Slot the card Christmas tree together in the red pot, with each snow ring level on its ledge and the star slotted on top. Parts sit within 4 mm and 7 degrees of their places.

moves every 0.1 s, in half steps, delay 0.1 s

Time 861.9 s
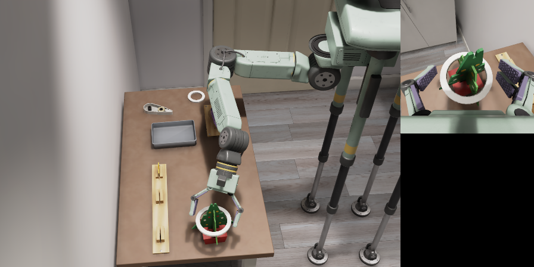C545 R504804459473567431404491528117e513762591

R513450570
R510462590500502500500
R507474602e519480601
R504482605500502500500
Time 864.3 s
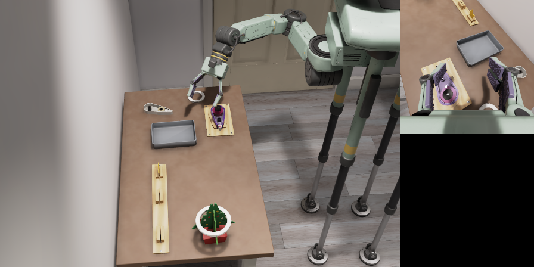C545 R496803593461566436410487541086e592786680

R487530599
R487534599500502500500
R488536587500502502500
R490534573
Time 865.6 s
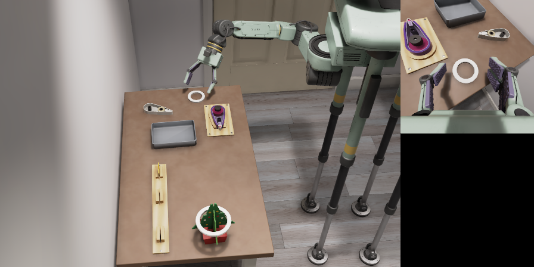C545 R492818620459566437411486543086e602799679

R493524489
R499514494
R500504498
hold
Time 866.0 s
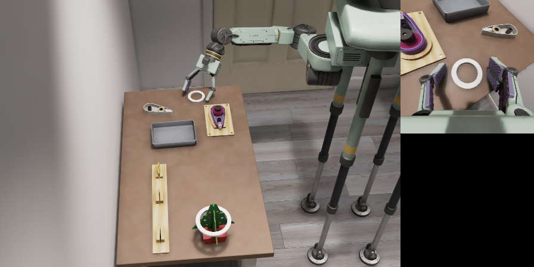C545 R491823618459566437411486543087e602800678

R500500500500500500477
R500500500
hold
hold
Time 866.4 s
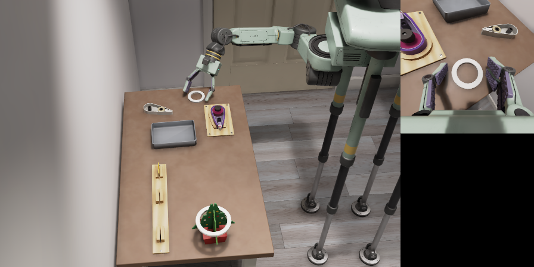C545 R491823618459566437411486543073e602800678

hold
hold
hold
R500500500500500500496
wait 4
R500474498
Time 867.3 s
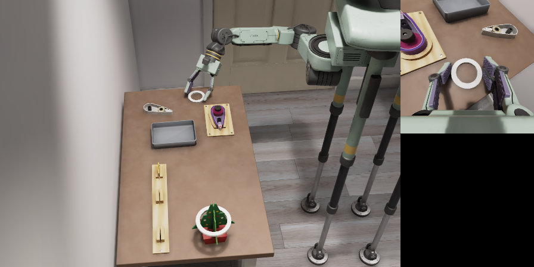C545 R491823618459566437411486543066e602800678

R501448490
R506426469500498498500
R511418447500496500500
R514428427500494500500
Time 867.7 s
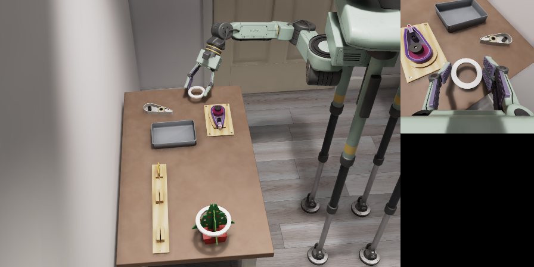C545 R491811614460567437411486543066e598792680

R514440411500494500500
R512452399498494500500
R510460394498494500500
R508466394498492502500
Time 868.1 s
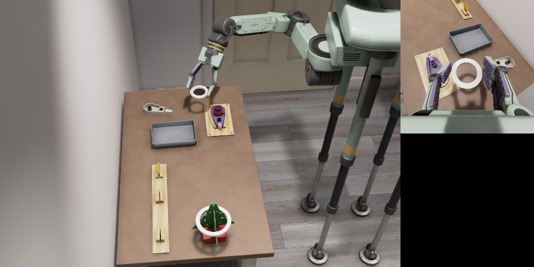C545 R494798594463567436409486539066e588782680

R508470394500492502500
R506474394498494500500
R504476396498494500500
R504476394500492500500
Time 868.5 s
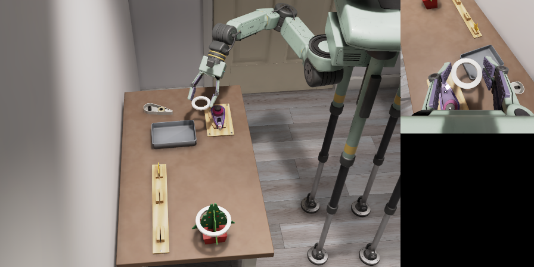C545 R495792571466567434407487534066e572773676

R504478394500494502500
R502478393498494502500
R502478391498492500500
R502480395500494500500
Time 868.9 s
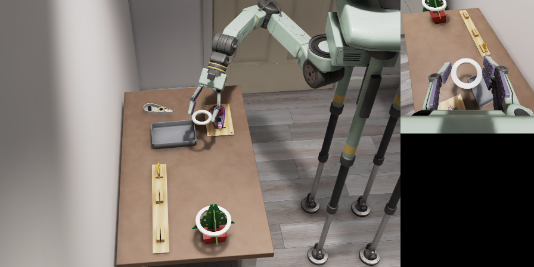C545 R496787547470567432405486529066e553762666

R502480391500494502500
R504480392498494502500
R504480394498494500500
R504482394500494500500
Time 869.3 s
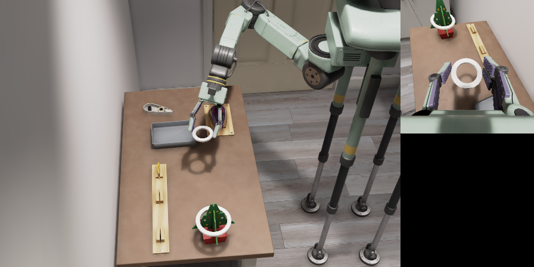C545 R497783523473566430404486524066e537753649

R504482394500494502500
R506482392498494502500
R508484392498494500500
R508486394500494500500
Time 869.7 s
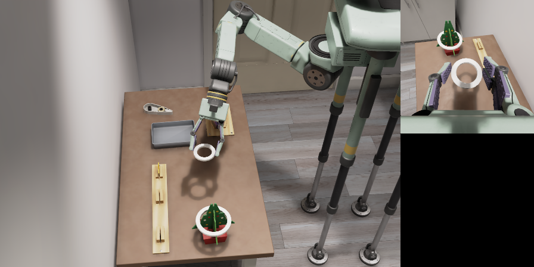C545 R498779499477566429403486519066e526747629

R510488394500494502500
R512492393500494502500
R512496395498494500500
R513502403498496500500
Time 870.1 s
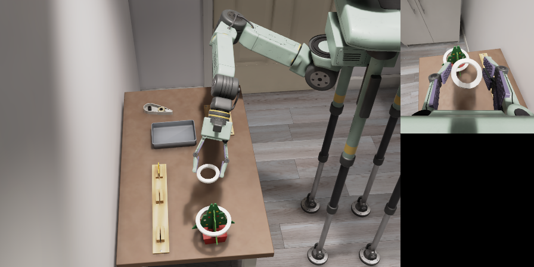C545 R501776476481566428402486514066e519744607

R513510419500498502500
R510518443500498502500
R503522466
R498516488
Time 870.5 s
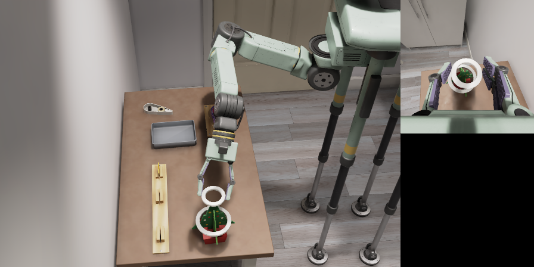C545 R504779460482566427402486511066e518745594

R498506498
hold
hold
R500522502500498500500
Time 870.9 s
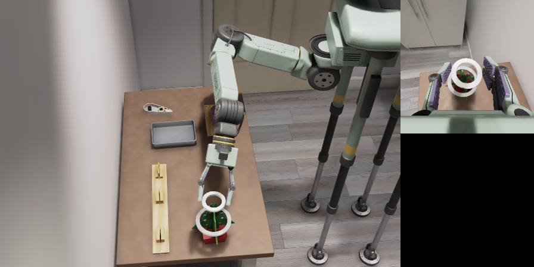C545 R504780459482566427402486512066e518745594

R500544502
R498552500
R500546500
R502534500
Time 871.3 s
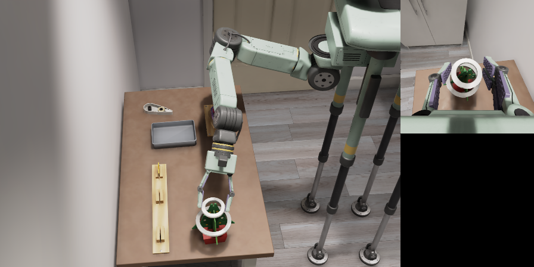C545 R504790459483566427402486511066e516749594

R500528502
R500522500
R500514500
R500508500
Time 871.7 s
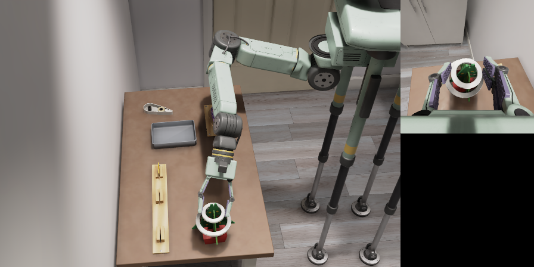C545 R504795459483566427402486511066e516751594

hold
hold
R500502500500500500514
hold
R500502500
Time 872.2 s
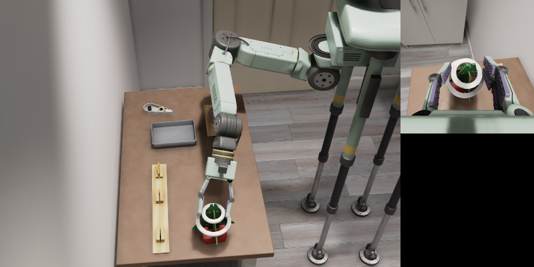C545 R504795459482566427402486511070e516751594

hold
hold
hold
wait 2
R501476524
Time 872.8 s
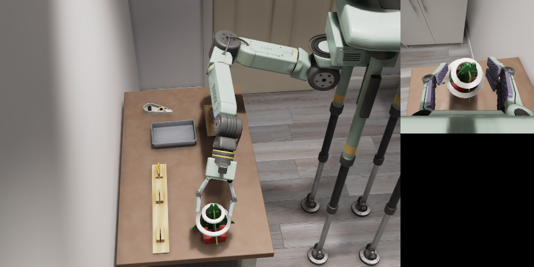C545 R504795459482566427402486511080e516751594

R499454550500498498460
R482454574498496498460
R466472586499494496460
R451492594499494494460
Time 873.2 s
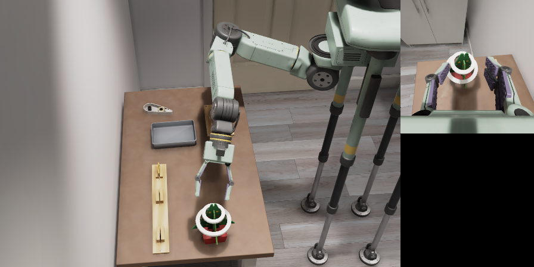C545 R500787473485565426401487509066e518751609

R445506596499492494464
R439518591499492494500
R436526588499492494500
R436532586501492494500
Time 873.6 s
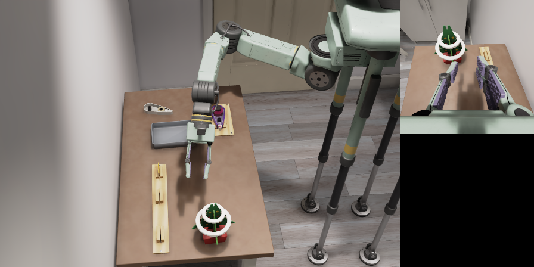C545 R488790494492565425400492503031e520763625

R439532583501492494500
R437534580499494494500
R433538580499494494500
R433538578499492494500
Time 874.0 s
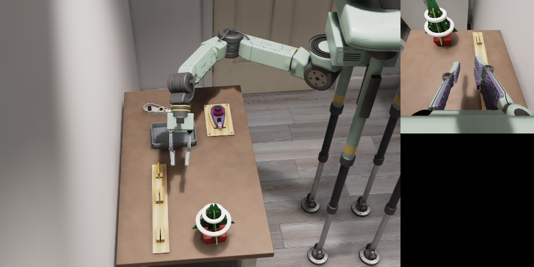C545 R474797512499565424400496498030e523775633

R435538578501494496500
R440534571501494496500
R445532561
R460526541500498498500
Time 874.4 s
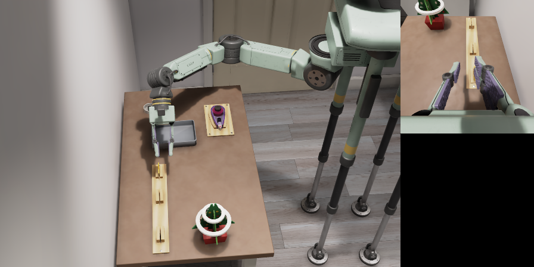C545 R460806528505564424400500493030e524783634

R474520527
R488510513
R495504505
hold
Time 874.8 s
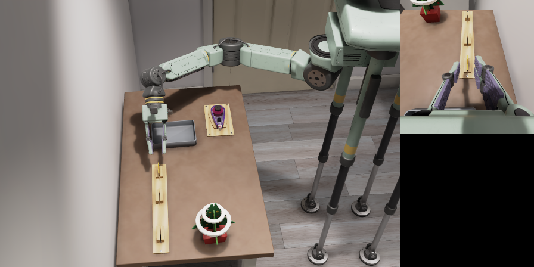C545 R457808531505564424400500493030e524784633

hold
R500516484
R502530470500500500488
R503536466
R501528474500500500485
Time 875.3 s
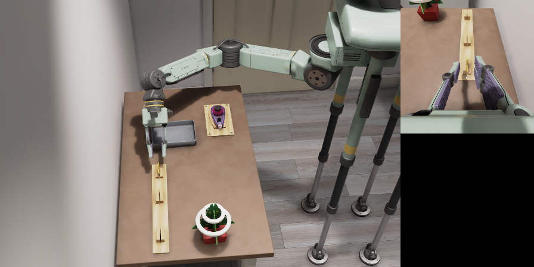C545 R458812527506564424400500493027e522786631

R503522480
R502516486
R501508492
hold
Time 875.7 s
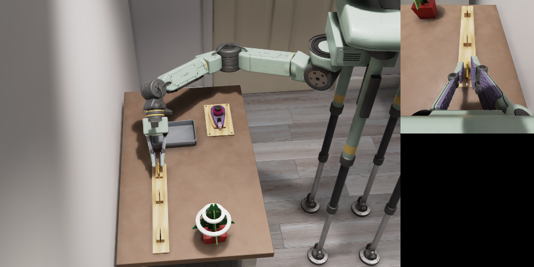C545 R458816523506564424400500493014e522788629

hold
R500500500500500500486
hold
hold
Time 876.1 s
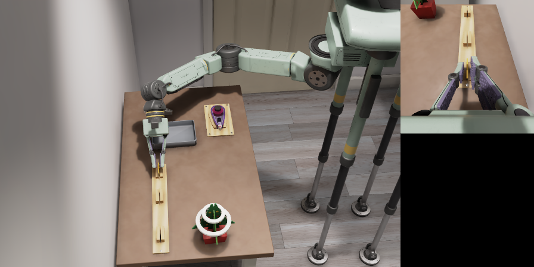C545 R458816523505564424400500493008e522788629

hold
hold
hold
hold
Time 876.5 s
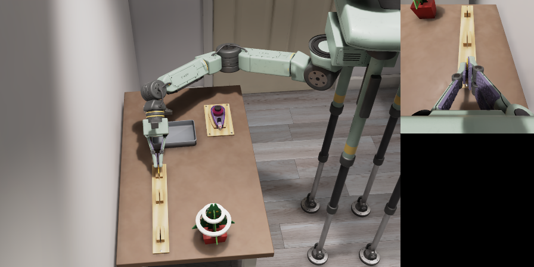C545 R458816523505564424400500493002e522788629

hold
hold
hold
R500478498
R505456491
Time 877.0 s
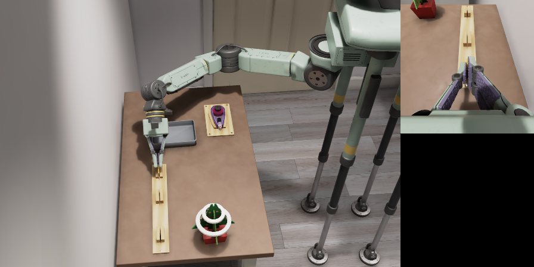C545 R458816523506564424400500493002e522787629

R522440471
R537436450
R544436439502498500500
R549442436506496501500
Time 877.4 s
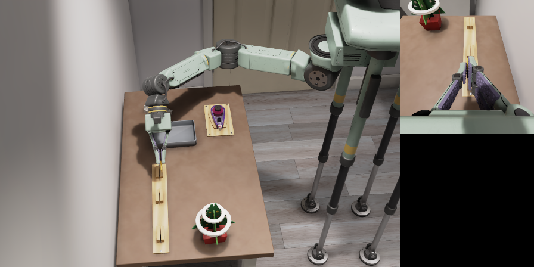C545 R463803515505565424400500493002e520779626

R551446434508496501500
R551446432508498501500
R553448434508498501500
R555448433508498501500
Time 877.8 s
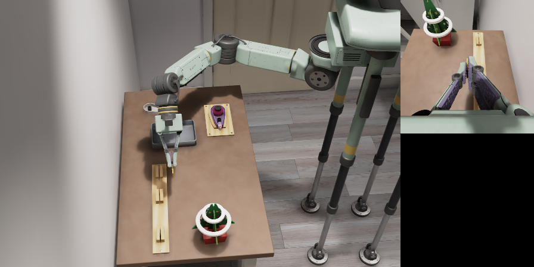C545 R474791501507569428400500491002e517767618

R555452433508496501500
R558452431508496501500
R558454431508498501500
R556460429508498501500
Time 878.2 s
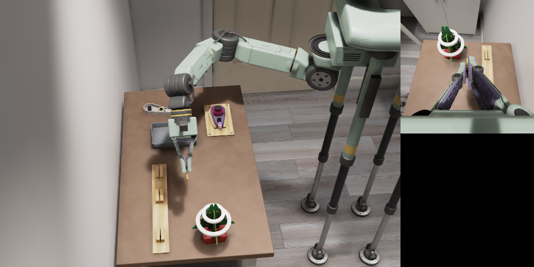C545 R487780486508574433401500488002e516756606

R554468427508496503500
R555474423508496503500
R546486427506498501500
R537498436504500501500
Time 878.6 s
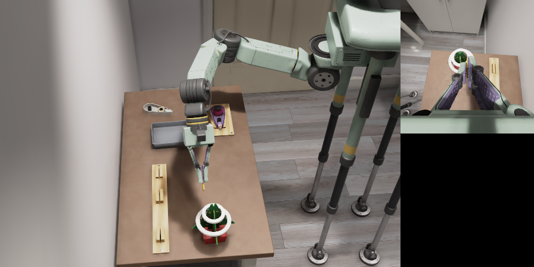C545 R499774469508578438401499486002e517748590

R524508455504500501500
R512512471
R506508485
hold
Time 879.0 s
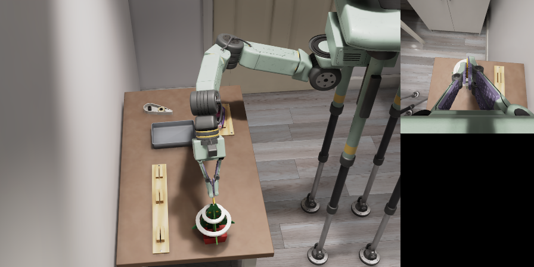C545 R503776460508580440401499486002e517747583

hold
R500500500
R500502500
R500512500
R498520500
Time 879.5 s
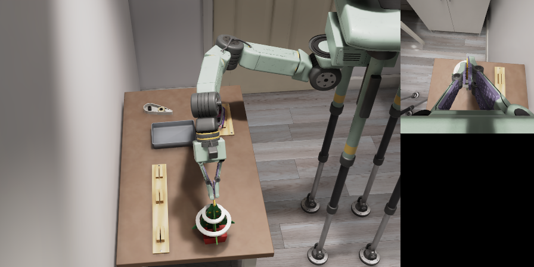C545 R503776460508579440401499486002e517748583

R498522500
R500520500
R500516500
R500510500
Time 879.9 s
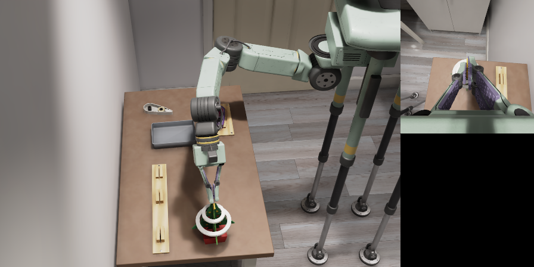C545 R503780460508579440401500486002e517750583

R500508498
R500506498498498500500
R500506502488498498500
R499508508474500497500
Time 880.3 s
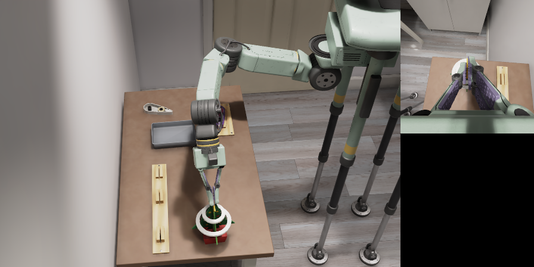C545 R503782459509578439401499485002e516752585

R498510512470500496500
R499510510474500495500
R499506504486500496500
R500504500496500499500
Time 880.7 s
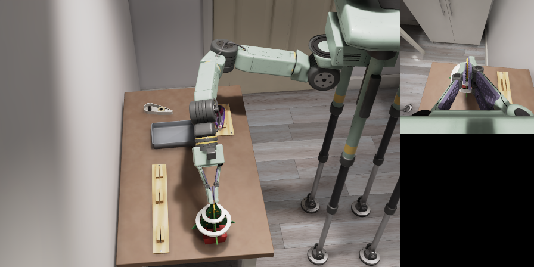C545 R503784462510565424401499486002e514761595

hold
hold
R498504500502500500516
hold
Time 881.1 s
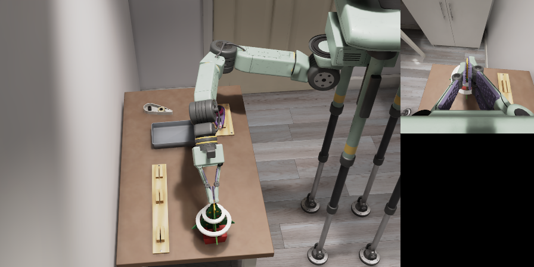C545 R503784462510564424401499486002e514761595

R500504500
hold
hold
hold
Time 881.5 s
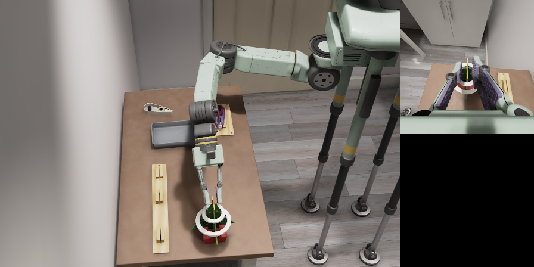C545 R503784462510565424401499486022e514761595

R499496504500500500540
R497474522500500500540
R492450543500500500540
R490432561500500500540
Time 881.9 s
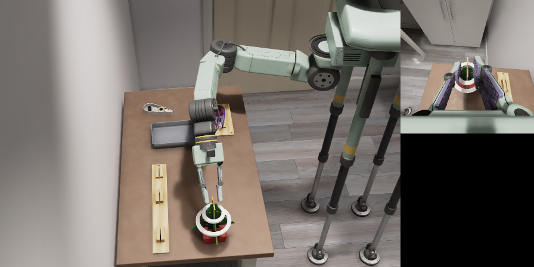C545 R502780465510565424401499486033e514759599

R491424567500500500540
R492426563500500500540
R492434557500498498540
R494452544500498498540
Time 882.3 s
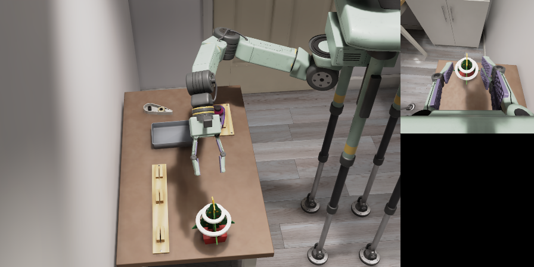C545 R500765479510564424401499486062e517754609

R494466529500500500540
R498482514500500500540
R500496502500500500540
R500502498500500500534
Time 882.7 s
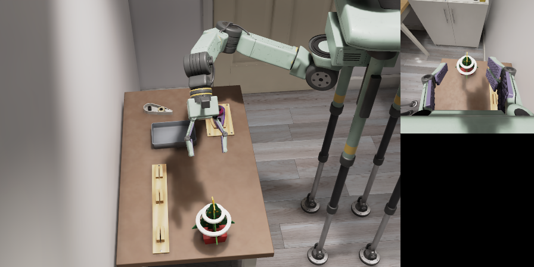C545 R500758484510564424401499486091e518752611

hold
hold
hold
hold
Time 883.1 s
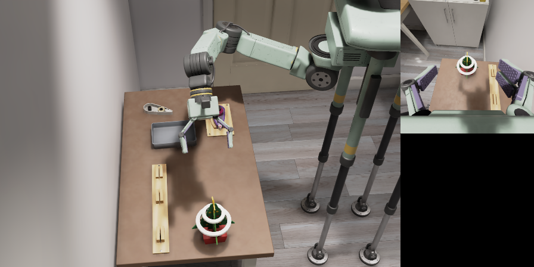C545 R500759484510564424401499486120e518752611

hold
hold
hold
hold
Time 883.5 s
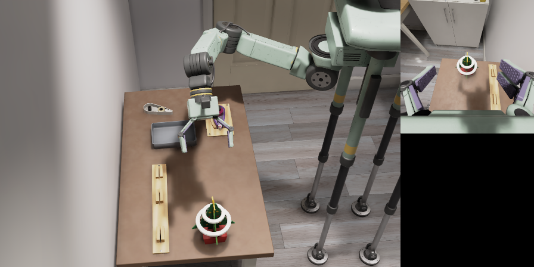C545 R500759484510564424401499486120e518752611

hold
hold
hold
hold
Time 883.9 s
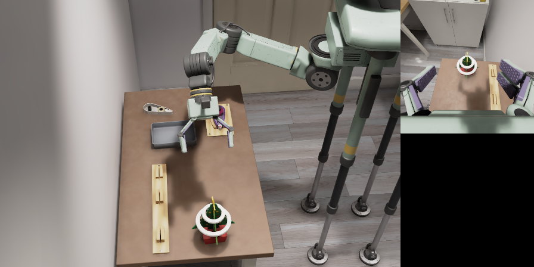C545 R500759484510564424401499486120e518752611

done
